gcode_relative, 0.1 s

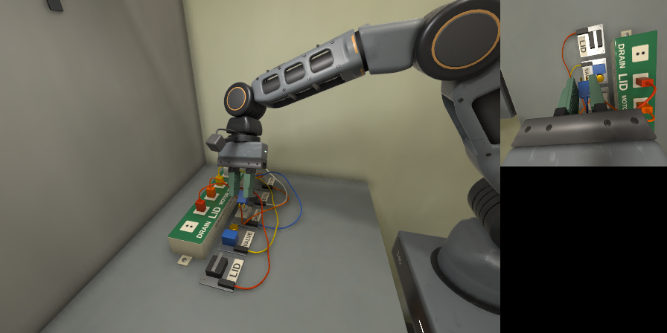R 547 36 145, -5 47 -88, 100 1 -6, 20. Base. Camera 403 412 424, 27 -83 -48, -96 -29 -4

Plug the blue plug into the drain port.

G91 G1 X11.5 Y8.4 Z3.4 A-6.3 B0.6 C1.8 S0.9
